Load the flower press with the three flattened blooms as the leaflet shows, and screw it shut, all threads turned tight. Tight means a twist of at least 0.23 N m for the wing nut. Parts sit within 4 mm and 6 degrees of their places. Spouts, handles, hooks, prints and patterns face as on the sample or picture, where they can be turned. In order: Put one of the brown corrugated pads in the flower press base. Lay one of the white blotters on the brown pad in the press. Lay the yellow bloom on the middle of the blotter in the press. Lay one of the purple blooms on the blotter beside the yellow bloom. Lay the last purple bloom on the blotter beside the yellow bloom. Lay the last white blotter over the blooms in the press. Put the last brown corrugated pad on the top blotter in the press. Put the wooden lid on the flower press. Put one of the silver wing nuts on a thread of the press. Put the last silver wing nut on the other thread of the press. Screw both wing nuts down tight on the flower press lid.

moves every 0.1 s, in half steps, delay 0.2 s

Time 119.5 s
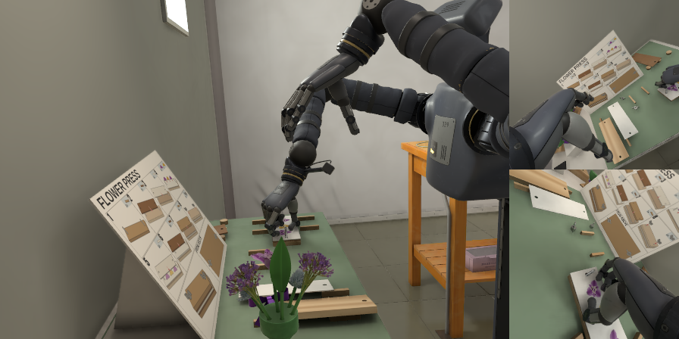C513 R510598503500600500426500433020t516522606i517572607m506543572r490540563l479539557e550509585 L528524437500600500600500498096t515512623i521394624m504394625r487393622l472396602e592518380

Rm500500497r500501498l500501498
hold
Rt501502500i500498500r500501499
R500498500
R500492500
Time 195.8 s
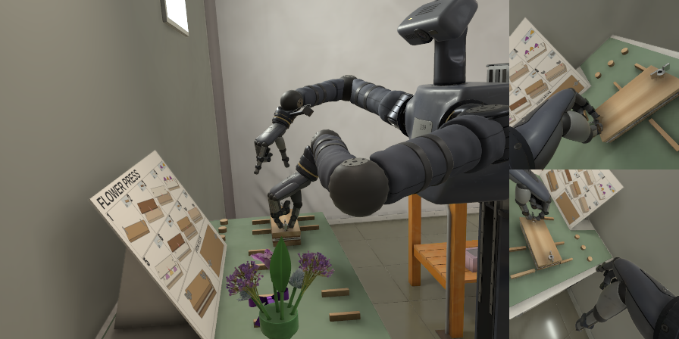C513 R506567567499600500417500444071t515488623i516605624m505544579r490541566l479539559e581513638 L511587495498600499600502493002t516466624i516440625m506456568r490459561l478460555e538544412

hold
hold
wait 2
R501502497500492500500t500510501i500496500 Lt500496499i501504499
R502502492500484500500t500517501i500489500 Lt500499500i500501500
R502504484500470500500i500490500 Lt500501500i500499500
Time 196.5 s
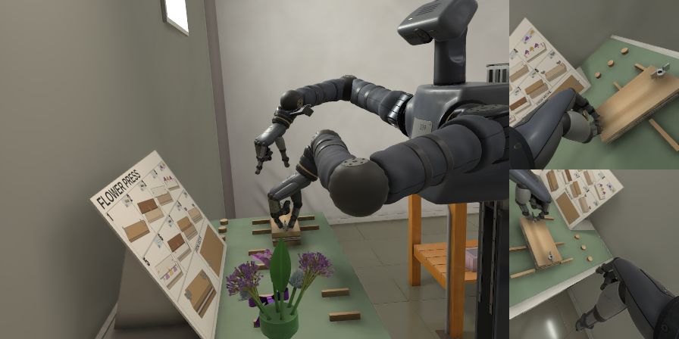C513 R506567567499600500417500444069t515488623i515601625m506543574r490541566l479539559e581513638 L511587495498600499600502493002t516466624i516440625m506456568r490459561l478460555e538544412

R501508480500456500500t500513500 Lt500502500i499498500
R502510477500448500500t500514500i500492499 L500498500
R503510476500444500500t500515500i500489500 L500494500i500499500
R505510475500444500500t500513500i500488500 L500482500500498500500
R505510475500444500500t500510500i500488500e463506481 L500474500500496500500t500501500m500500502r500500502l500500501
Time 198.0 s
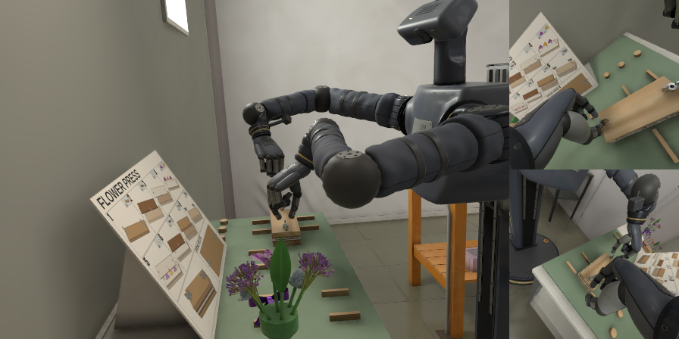C513 R508574549499600500541500409000t516535622i517556623m507543574r490540565l479539559e554521621 L511581494500600500600500508006t515469625i516438625m506456573r490460566l479461560e536542416

R505510475502446499500m500500501
R503510476500444500500t499492503l500500501
R503510476500444500500e469500446
R505508475501444502500
R505508475501444502500
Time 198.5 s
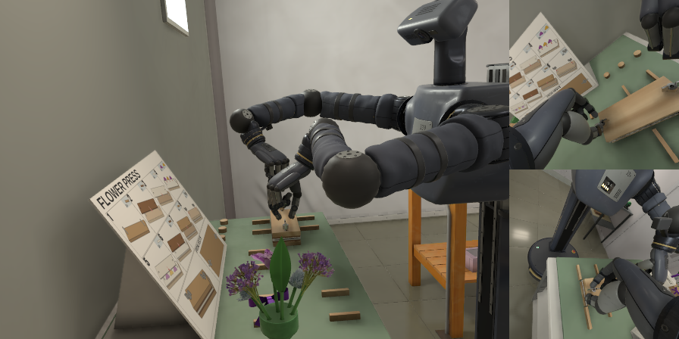C513 R509577542500600500582500443005t515532624i516561625m506544574r490540566l478539559e542523607 L511581494500600500600500508006t515469625i516438625m506456574r490460566l479461560e536542416

R503510476500446500500
R502512477500450500500e480500448
R503512479500454500500
R503510486502468499500
R502508492500482500500
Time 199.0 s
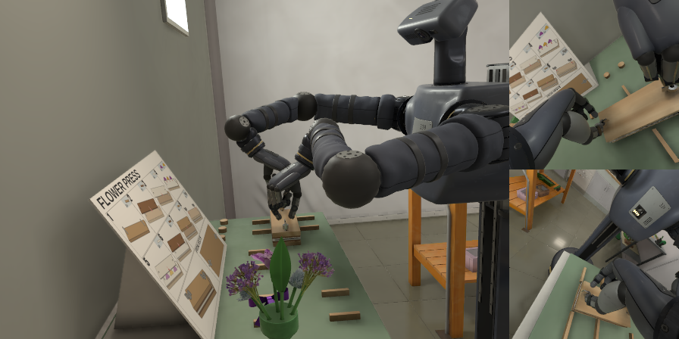C513 R510579536500600500600500491007t515531625i515562626m506544574r490540566l478539560e535523592 L511581494500600500600500508006t515469625i516438625m506456574r490460566l479461560e536542416

R501504497
hold
hold
hold
hold
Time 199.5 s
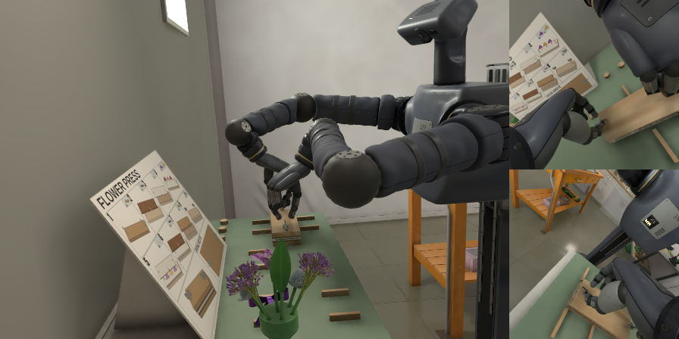C513 R510581533500600500600500508007t515531625i515562626m506544574r490540566l478539560e534524587 L511581495500600500600500508006t515469625i516438625m506456574r490460566l479461560e536542416

R500502500501538502500 L500500500500534500500
R500502500503578501500e517502551 L500502500500570500500
R503500501500592500500 L502500499500584500500
R503500501498592501500e533496574 L502498499500584500500e540494442
R501500502497592499500 L500500500500584500500
R500500500499588498500e537494566 L498502501502578499500
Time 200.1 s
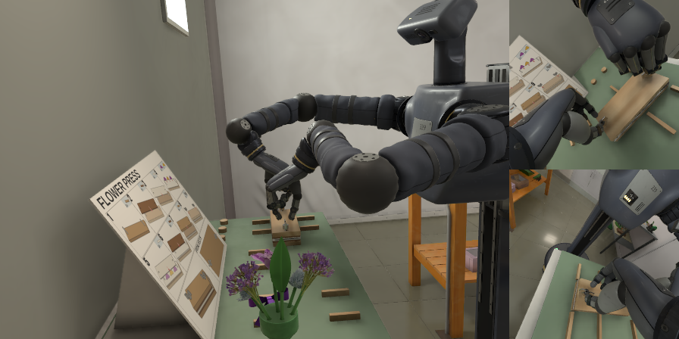C513 R510581533499600501593501463007t515531625i515562626m506544574r490540566l478539560e537524596 L511582494500600499594500467006t515469625i516438625m506456574r490460566l479461560e542542406

R500510500500554500500 L500512500503548501500
R500522500498518501500 L500522500503518501500
R500526500 L501524497
R500520500500506500500 L499520498500506500500i499500500
R500510500500534500500e518492524 L500510500500534500500
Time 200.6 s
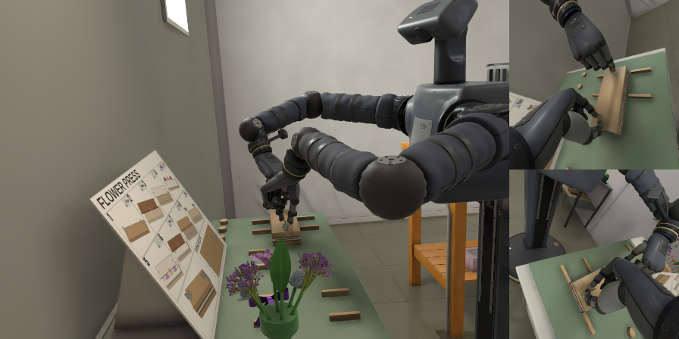C513 R510584533500600501556500417007t515531625i515562626m506544574r490540566l478539560e544524610 L511584495500600500564500424007t515469625i516438625m506456574r490460566l479461560e548542398

R501502502500564500500e532484541 L501502502500566500500
R501498502501578502500 L501498502500582500500
R500500500499580503500e538468539 L501498502500586500500
R500500500498580501500 L500500500500584500500t499500500
R500498500498578501500e529430507 L500500500500582500500
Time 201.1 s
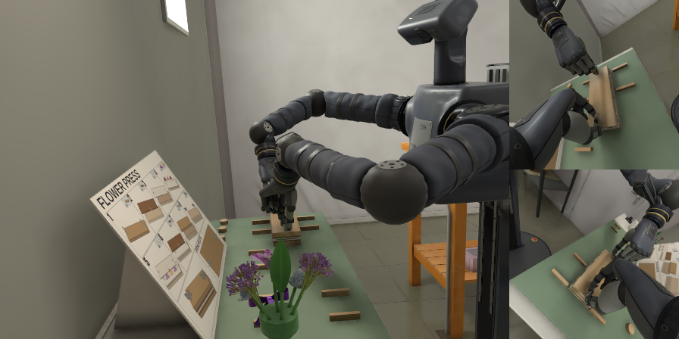C513 R510587533500600501518501402007t514531625i515563626m506544574r490540566l478539560e550522617 L511587494500600499528499404007t516469625i515437626m506456574r490460566l479461560e548543398

R500500500500570500500 L500500500502574499500
R500498500500556500500t501500499e511418473 L500498500502560499500t498500499i500502499
R500498500500548500500e506430469 L500500500500552500500
R502500499500548500500e504462481 L502500499499550503500
R502500499500552500500i500500499e498506501 L502498499500552500500
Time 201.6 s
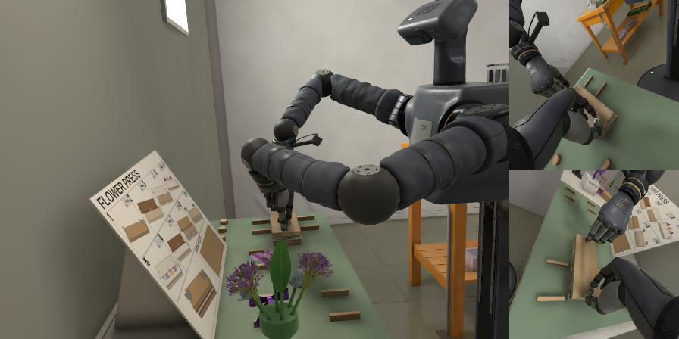C513 R510587534500600501454501411007t514531625i515563626m506544574r490540566l478539560e556504617 L511587495501600500459500409008t516469625i515437626m506456574r490460566l479461560e541546409

R500500500500556500500e492542517 L500498500500556500500t500497499i500503499
R498500501498562501500t502501500e486554514 L498500501498562501500t501491498i501509498m500500498r500499498l500500498
R497498502498572501500t501503499i500496499r500500499 L500500500498574501500t501486496i502513496m500500497r500500497l501500497
R497498499500580500500t501508498i501491498m500500497r500500497l501500498 L501500502500584500500t500492498i501508498m500500497e475484567
R499498498501584502500t500509498i501490498 L500500500500588500500t500496499i501504499m500500497r500500497l501499497e475458567
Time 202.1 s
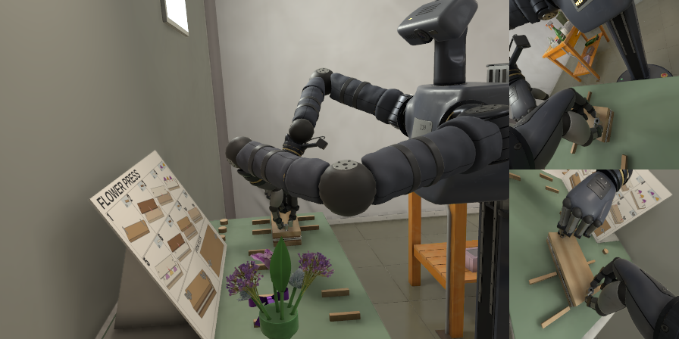C513 R511587533500600501417501445008t515530624i516563625m506544574r490540566l478539560e555507617 L511587494500600500419500442006t515468623i515438625m506456574r490460566l479461559e534546421

R501498497501578502500t501506499i501494499 L500498500500580500500t500498500i500502500l500500498e478434561
R500492500t501501500i500501500m500500501r500500501l500500501 L500494500t500499500i500501500m500501500r500499500l500500501
R500486500500498500500t502498500i500503500m500500502r500500502 L500488500500498500500t499500500i500500499m500500502r500500502e497468499
R500478500500456500500 L502478499500456500500t499501499i500499499
R502472499502426499500t501502500i500499500m500500502l500500501 L502470499498424501500t499498500i500501500
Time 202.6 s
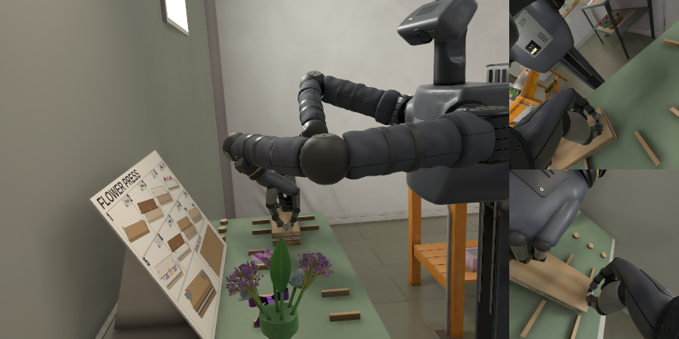C513 R510586533500600500400500505004t514532624i516559625m506544572r490540564l479539558e547507606 L511586495500600500400500505003t516467624i516440625m507456570r491460562l479461556e529536436

R503480501500418500500i499499500m500500501 L502480499500416500500t500499500i500500501
R500494500499420498500t501509498i501493498m500500498r500500498l500500499e538498542 L500492500500420500500t500500501i500499501m500500501r500500501l500500501e524484431
R498500501499426498500t500498501i499503501m499500500r500500501l501500500e526488521 L500500500502428499500t500502500i500498500m500500502r500500502l500500502e525480437
R498498501499434498500r500500501 L499500498502436499500
R500498500500438500500m500500501l500500501e507522517 L502500499500440500500t500502500
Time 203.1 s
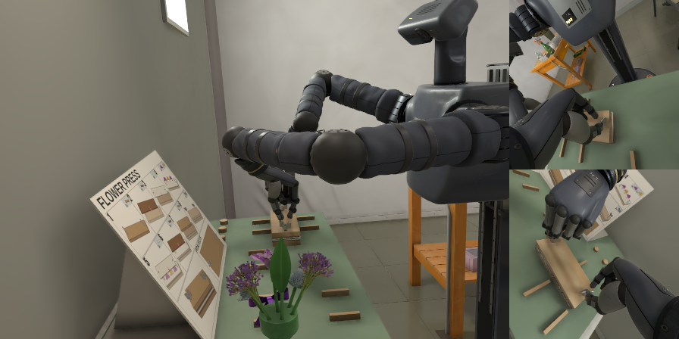C513 R511582533500600501415501447002t515534623i516559624m506544574r490540565l479539559e556507618 L511581495500600499416500446003t515466624i516440625m507456572r491460564l479461558e533532422

R500500500498438501500e497558521 L500500500501438502500t500502501r499500501
R500502500500436500500e490584521 L500500500501436502500
R501502502500432500500e484582508 L500500500500434500500
R501502502500428500500 L500500500500430500500
R500500500500422500500 L500500500500422500500e532456464
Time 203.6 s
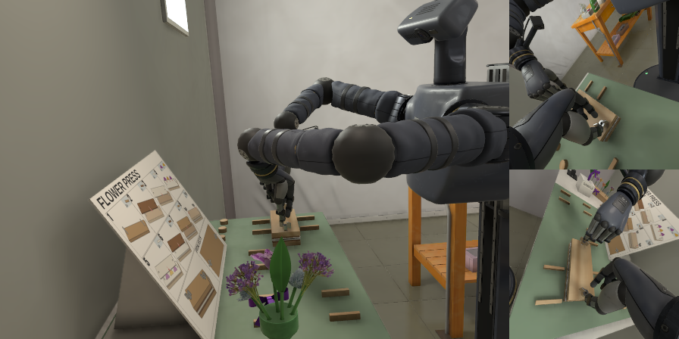C513 R510581533500600501460501408007t515531625i515562626m506544574r490540566l478539560e557516623 L511582494500600500461500408007t515469624i516438625m507456574r490460566l479461559e541529407

R501498497500420500500 L502498499500420500500e528442477
R502498499500424500500 L502498499503426501500
R500500500500430500500 L501498502503432501500e517446496
R498502501500434500500 L501500502500434500500e506460506
R500502500500432500500 L501500502499432498500e495504503
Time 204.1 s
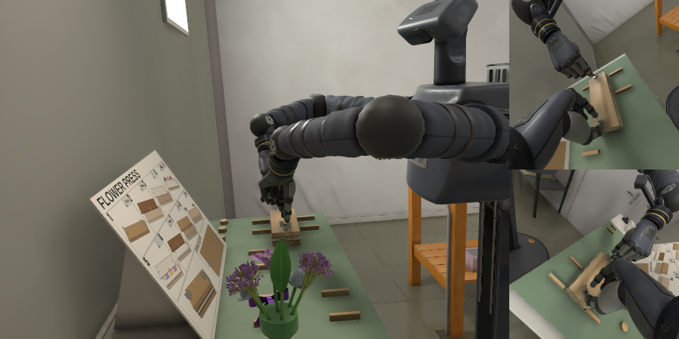C513 R510581533500600501530501405007t515531625i515562626m506544574r490540566l478539560e549528616 L511582494500600500530500405007t515469625i516438625m507456574r490460566l479461560e548518399

R500500500500430500500 L500500500500428500500e484540506
R499500498500424500500 L496500498500420500500
R499500498503414501500e464500428 L497500499500412500500
R501500502503406501500 L499498503500406500500
R501500502500406500500e474480429 L499498503498404501500
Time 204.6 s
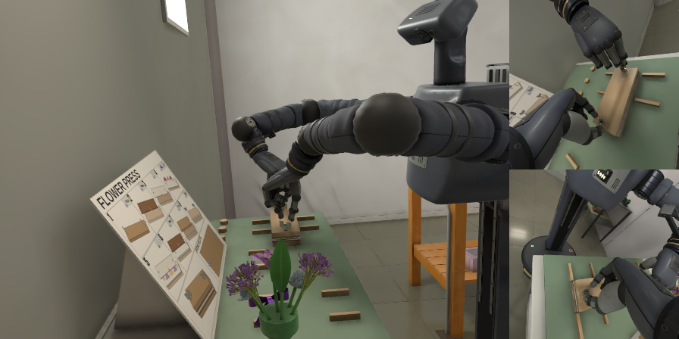C513 R510581533500600500583500444007t515531625i515562626m506544574r490540566l478539560e539530602 L511582494501600500583499444007t515469625i516438625m507456574r490460566l479461560e546518402

R500500500500430500500e484470448 L498500501498430501500
R498498501503468501500 L500498500498468501500
hold
hold
hold
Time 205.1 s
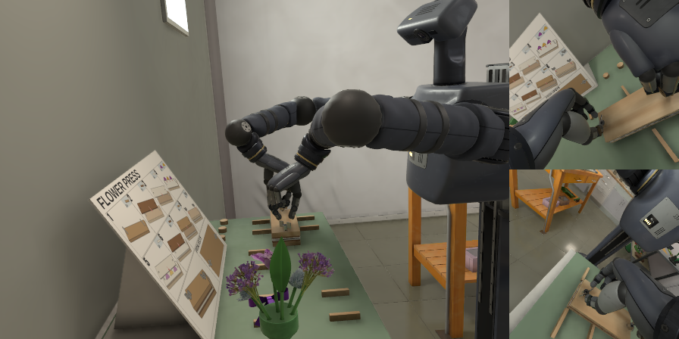C513 R510581533500600500600500508007t515531625i515562626m506544574r490540566l478539560e533526587 L511581494500600500600500508007t515469625i516438625m507456574r490460566l479461560e537517416

R502514499497494499500 L498516501
R503526498497486499500e498500494 L499528498
R502528499e498490489 L499528498
R500520500500502500500e502490499 L500520500500506500500
R502510499500536500500e506500520 L500510500500536500500
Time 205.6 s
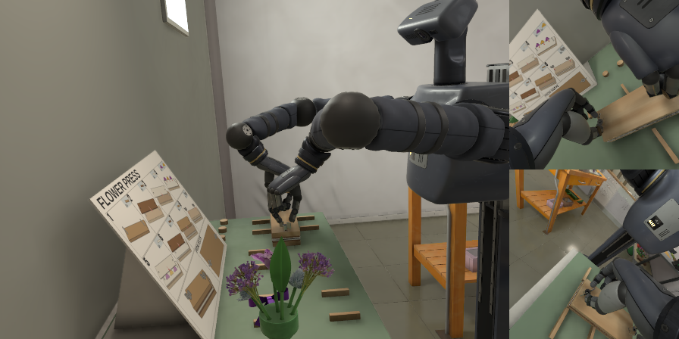C513 R511584533500600499599500513007t515531625i515562626m506544574r490540566l478539560e533527587 L511584494500600500600500508007t515469625i516438625m507456574r490460566l479461560e537518417

R500500500500572500500e515502548 L500502500500568500500
R501500502500588500500 L502500499502584499500
R500500500500588500500 L502498499502588499500i499500501
R500498500500584500500t501501500 L502500499500584500500e533494456
R501498502500580500500 L502500499500580500500e525478473
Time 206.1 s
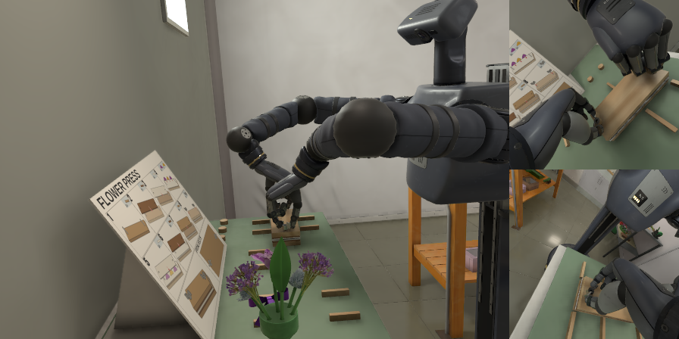C513 R511587533500600500595500470008t514530625i515563626m506544574r490540566l478539560e536526595 L511587494501600499594499466008t516469625i516437625m507456574r490460566l479461560e542520407

R501500502498574501500 L500500500502574499500
R501500502497568499500 L500498500503568501500t499500499i500502499
R500498500499566498500t502501499 L500498500503564501500
R500500500500568500500t502502499e536482543 L500500500500566500500e491520504
R500500500500570500500 L500500500500570500500t499499500
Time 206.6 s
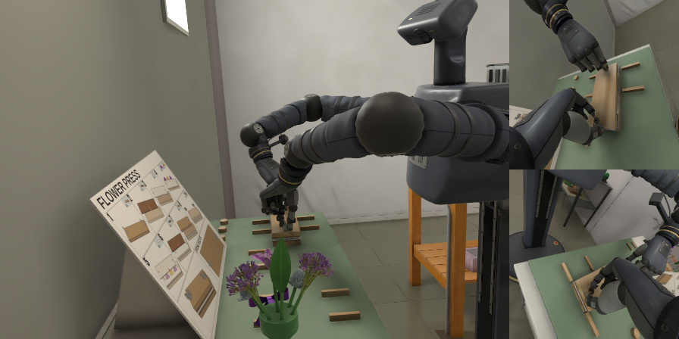C513 R511587533500600500551500414008t514530625i515563626m506544574r490540566l478539560e545526611 L511587494500600499547499412008t516469625i515437626m507456574r490460566l479461560e548519400

R500498500500572500500 L500498500500572500500
R500500500500576500500i500499499e533454524 L502498499500576500500e473536528
R500500500500574500500 L503500501500574500500t498499500i500502499
R502498499500566500500 L501500502502564499500
R502498499500558500500 L500500500502558499500e475514538
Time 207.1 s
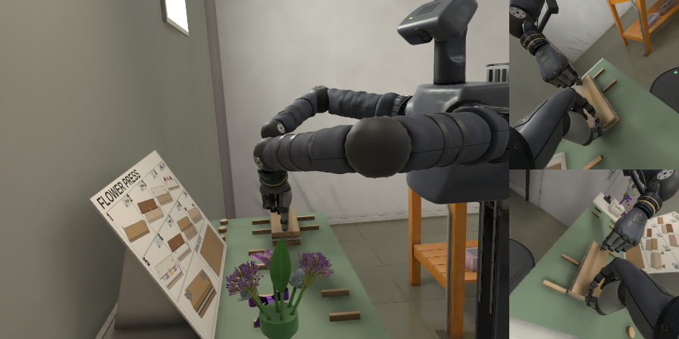C513 R510587533500600500485500401007t515531624i515563626m506544574r490540566l478539560e554519621 L511587494500600499484499401008t515469624i515437626m507456574r490460566l479461560e543527404

R502500499500556500500e506464491 L500500500500554500500t499498500
R502500499500558500500e501508504 L500500500498556501500i500501500
R500498500500560500500e495538511 L500500500500558500500
R498498501500564500500t502501500e486546504 L500500500500560500500
R497498499500574500500i500499501 L500500500500572500500t500498499
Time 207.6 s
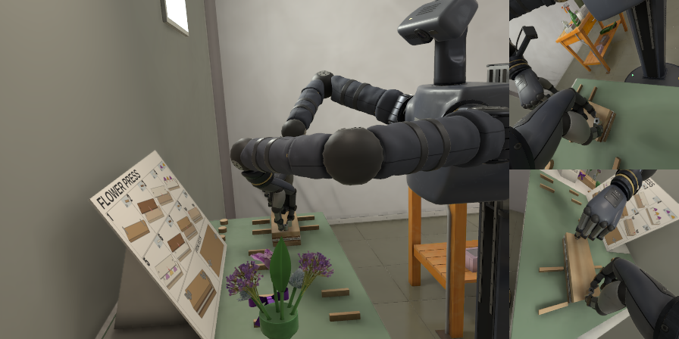C513 R511587533500600500435500424007t515531624i515562625m506544574r490540566l478539560e557509620 L511587494500600500433500426007t514469625i515438625m507456574r490460566l479461560e536531415

R497498499500586500500 L500500500498582501500e474498573
R497498499501590502500 L500500500498586501500
R499498498501582502500t501499501i499503500 L500498500500580500500t500501499i500498500e485490563
R500494500500544500500 L500494500t500502500i500497500
R500486500500500500500t501499500i499504499 L502486499498498501500
